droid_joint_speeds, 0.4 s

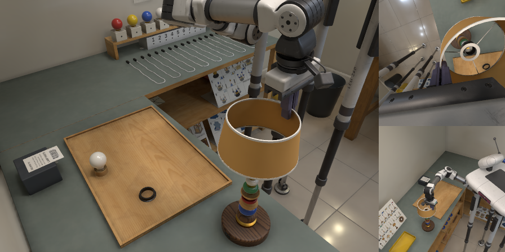R joints -33 113 -82 89 -60 97 10, 292 505 372, -12 -6 -99, 88 45 -13, 2. Torso joints 666. Base. Camera 580 1016 762, -10 -78 -61, -99 14 -3

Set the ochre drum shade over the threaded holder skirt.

[0.00, -0.03, -0.03, 0.00, -0.03, -0.02, -0.02, 1.00, 0.000, 0.000, 0.000, 0.000]
